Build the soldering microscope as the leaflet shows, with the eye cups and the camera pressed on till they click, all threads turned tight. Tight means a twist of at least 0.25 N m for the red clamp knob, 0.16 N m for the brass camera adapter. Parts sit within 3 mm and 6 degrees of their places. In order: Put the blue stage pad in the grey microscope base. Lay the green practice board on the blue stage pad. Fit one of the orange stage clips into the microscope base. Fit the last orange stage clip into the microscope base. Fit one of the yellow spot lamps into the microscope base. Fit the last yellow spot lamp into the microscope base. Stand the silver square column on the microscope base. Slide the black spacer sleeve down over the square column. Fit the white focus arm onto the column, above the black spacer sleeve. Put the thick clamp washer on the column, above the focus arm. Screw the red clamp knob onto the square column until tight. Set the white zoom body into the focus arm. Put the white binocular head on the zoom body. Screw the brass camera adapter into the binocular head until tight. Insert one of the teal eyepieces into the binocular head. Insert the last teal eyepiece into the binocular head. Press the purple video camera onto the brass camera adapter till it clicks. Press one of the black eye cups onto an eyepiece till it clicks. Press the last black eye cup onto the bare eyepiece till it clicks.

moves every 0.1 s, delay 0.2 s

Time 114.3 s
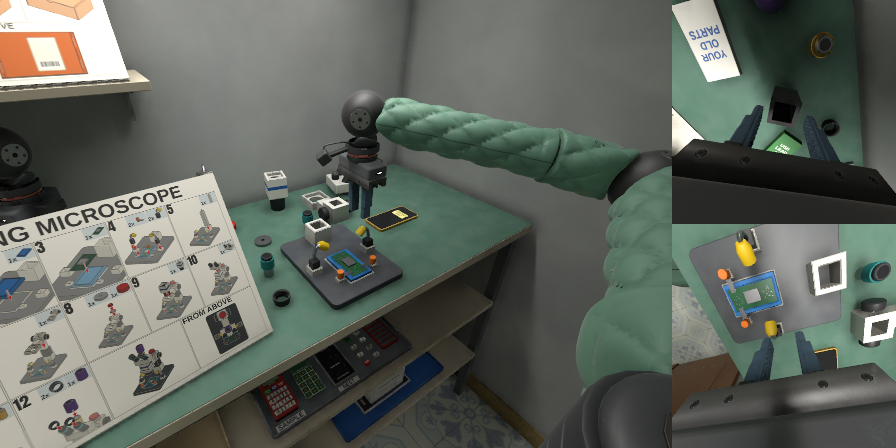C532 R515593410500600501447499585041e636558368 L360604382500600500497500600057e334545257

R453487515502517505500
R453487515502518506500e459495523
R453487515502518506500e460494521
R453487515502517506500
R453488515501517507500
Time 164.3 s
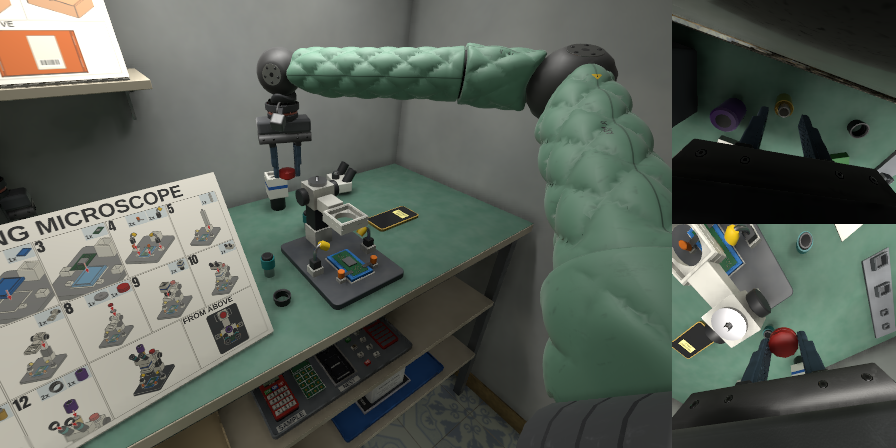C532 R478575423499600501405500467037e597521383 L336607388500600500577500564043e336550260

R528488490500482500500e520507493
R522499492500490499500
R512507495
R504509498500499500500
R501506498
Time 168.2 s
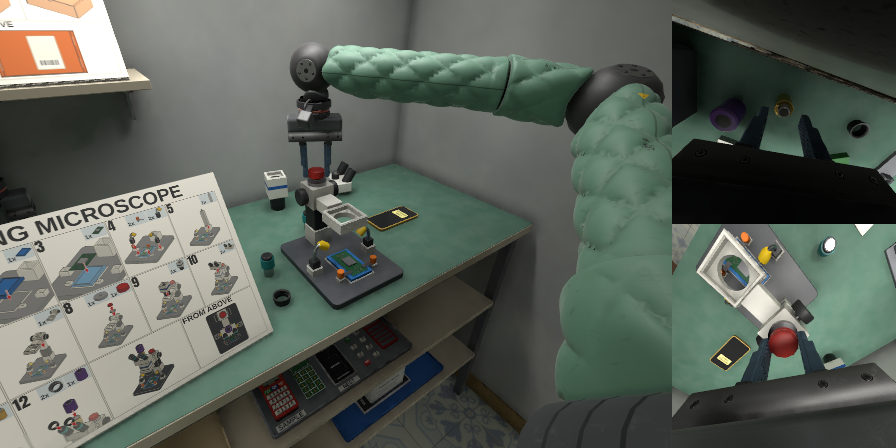C532 R493575419500600500400500494037e613528378 L336607389500600500577500564043e336550261

R499500498500513501500
R499500498500512501500
R499499498500512500500
R499500498500513500500
R499500498500521501500
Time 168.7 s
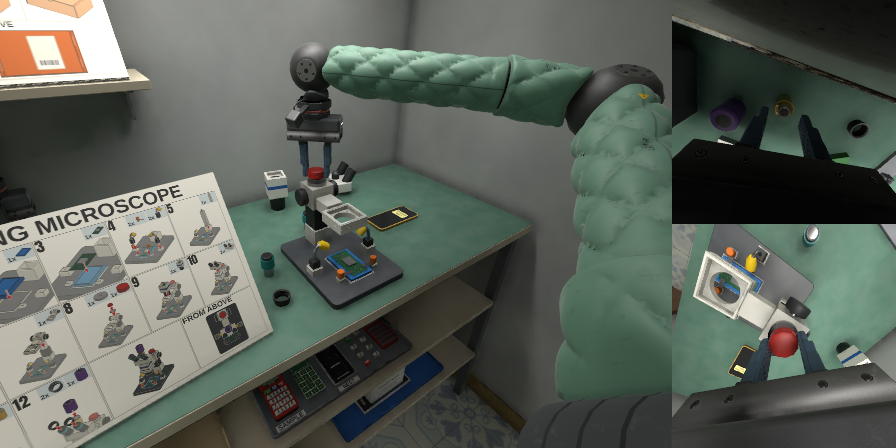C532 R493575419501600500402501518037e613528378 L336607389500600500577500564043e336550261

R499500498500531501500
R499500498500537501500
R499500498500540501500
R499500499500539501500
R499500499500540501500
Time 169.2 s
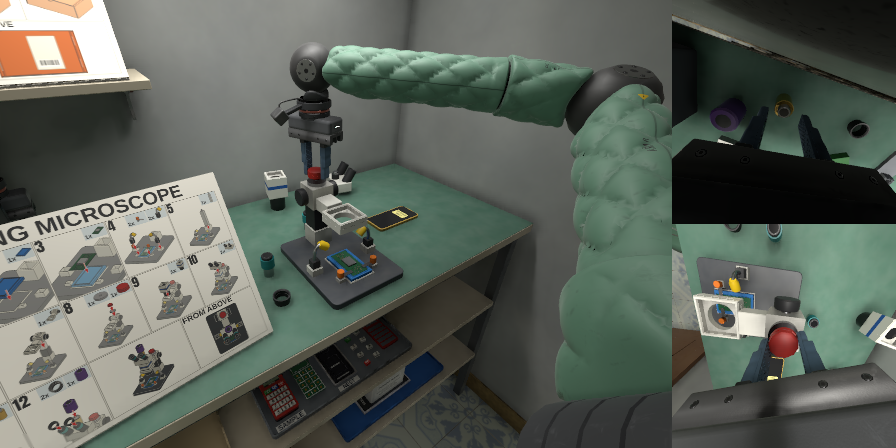C532 R493575419501600500422500563037e613528378 L336607389500600500577500564043e336550261

R499500499501540501500
R499500498501539500500
R498500499501535500500
R498500499501526501500
R499500499501518501500
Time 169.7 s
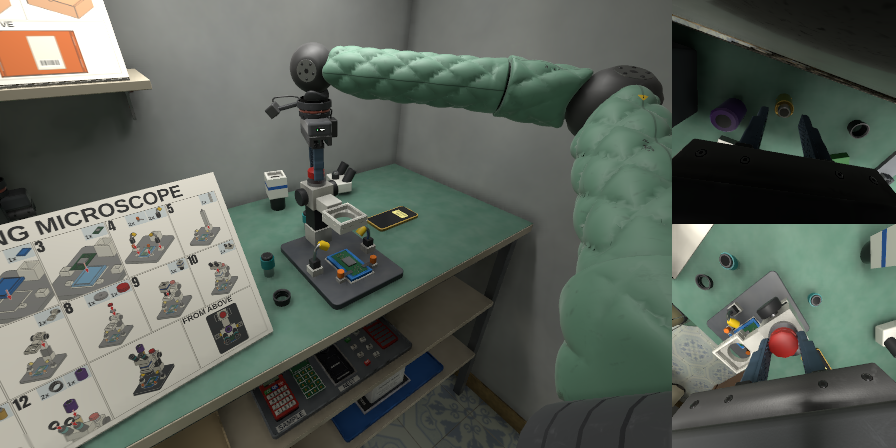C532 R493575419501600500482500598037e613528378 L336607389500600500577500564043e336550261

R499500499501514501500
R499499499501513500500
R499500499501512500500
R499500499501513500500
R499499499501513500500
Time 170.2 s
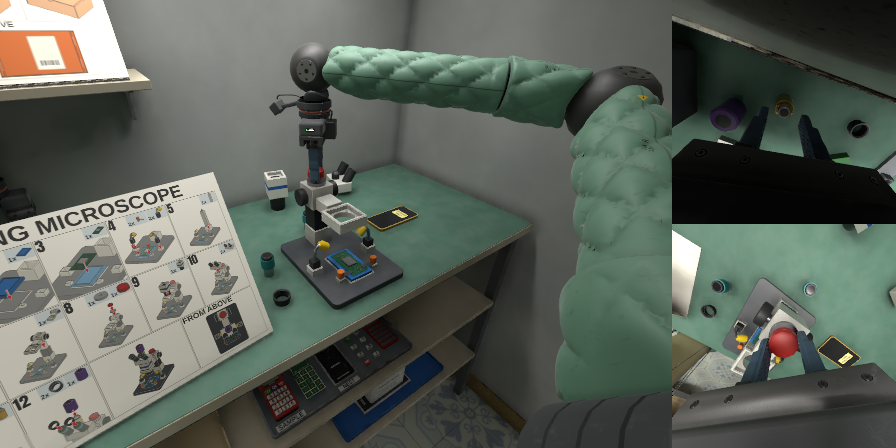C532 R493575418500600500513500599037e613528378 L336607389500600500577500564043e336550261

R499500499501513500500
R499500500501521500500
R499500500501532501500
R499499500501538501500
R499499499501539500500
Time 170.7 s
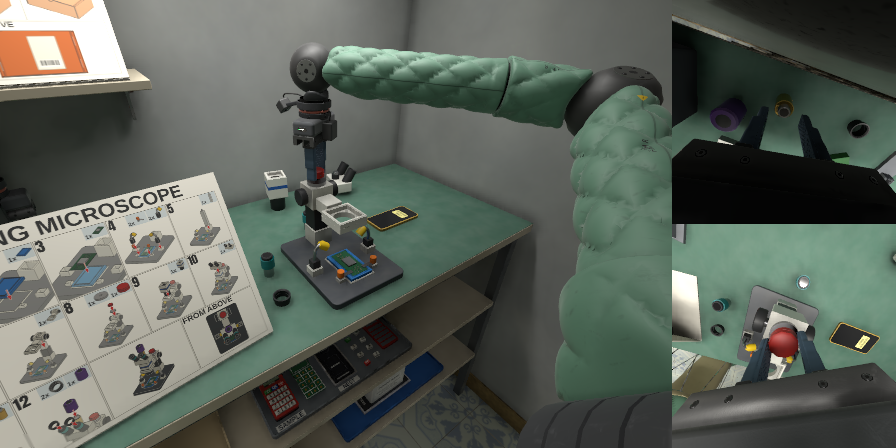C532 R493575419500600500543500590037e613528378 L336607389500600500577500564043e336550261

R499500499500540500500
R499500499500537500500
R500500500500526500500
R500499500500518500500
R500499500500514500500
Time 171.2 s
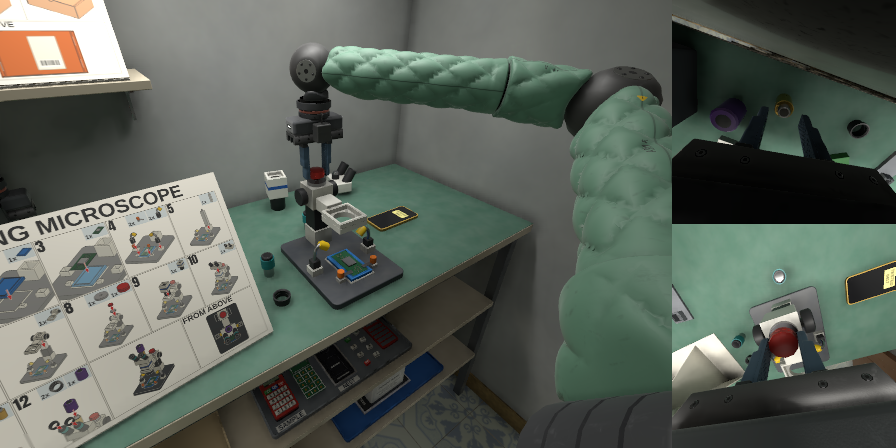C532 R493575419500600500590500544037e613528378 L336607389500600500577500564043e336550261

R500500499501513500500
R500500499501513500500
R500499500500513500500
R499499500500513500500
R499500499500513500500
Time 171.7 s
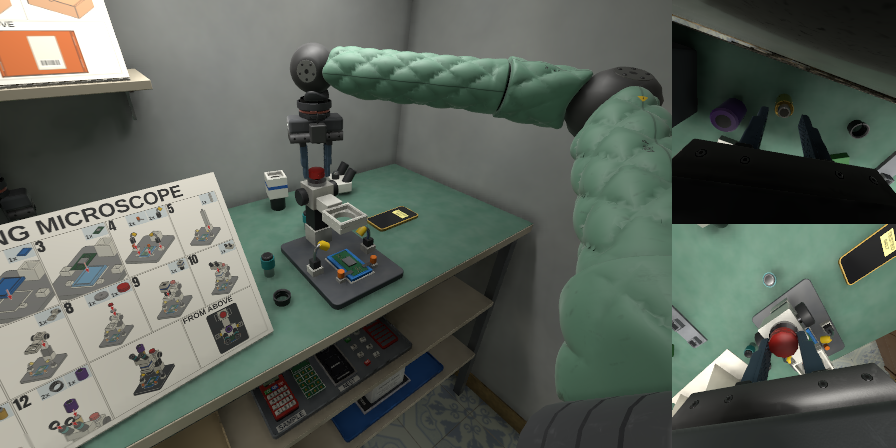C532 R493575419500600500598500520037e613529378 L336607389500600500577500564043e336550261

R499500499501520500500
R500500499501531500500
R500499499500537500500
R500499499500539501500
R500500499500540501500
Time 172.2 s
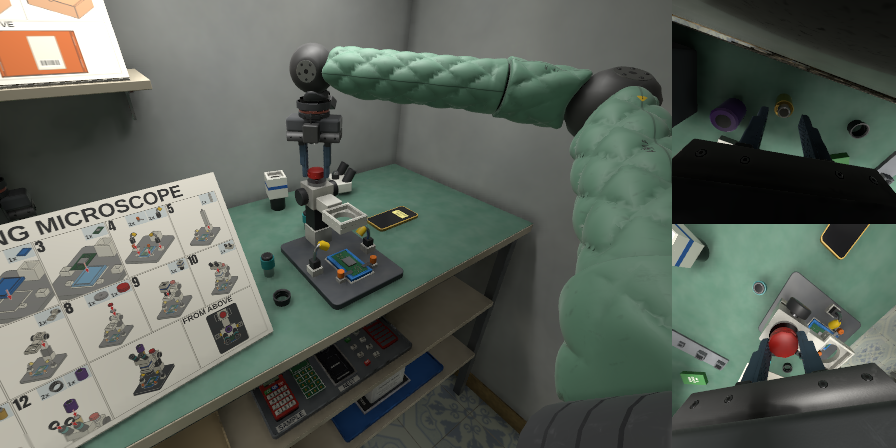C532 R493575419500600500598500480037e613529378 L336607389500600500577500564043e336550261

R500499499500539500500
R500499499500540500500
R500499499501540500500
R500500499501534500500
R500500499500525500500
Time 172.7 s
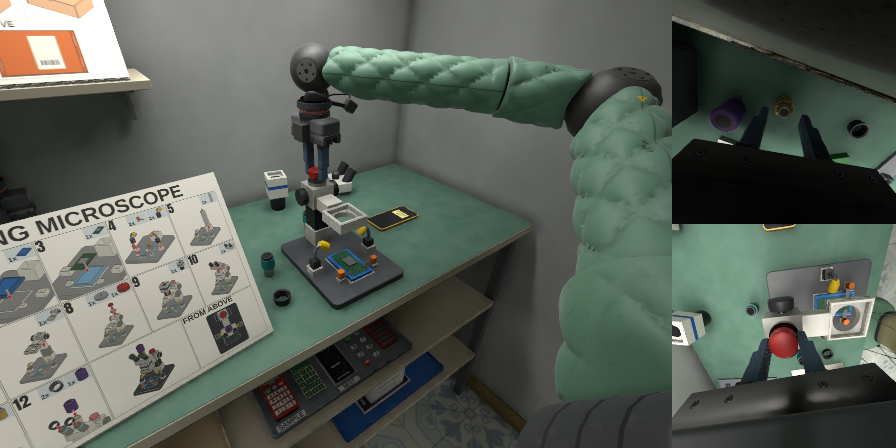C532 R493575419500600500561500420037e613529378 L336607389500600500577500564043e336550261

R500499499500515500500
R500499499501512500500
R500499499501511500500
R500500499500511500500
R500500499500509500500
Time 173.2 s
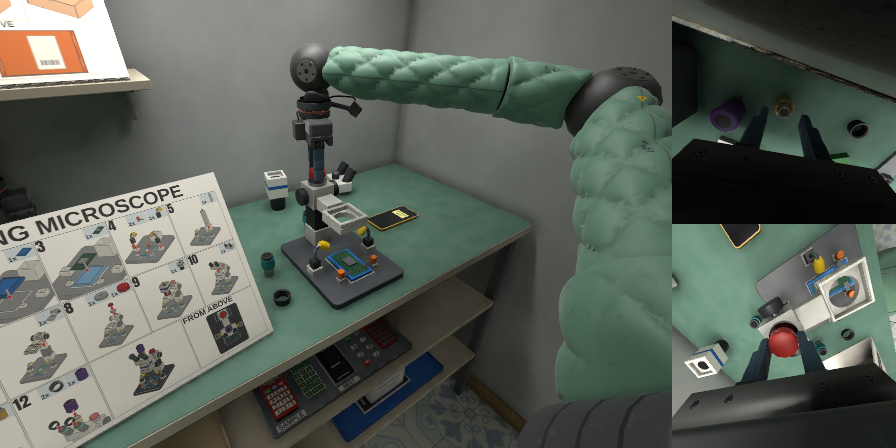C532 R493575419500600500529500404037e613529378 L336607389500600500577500564043e336550261

hold
hold
R500498499
hold
hold
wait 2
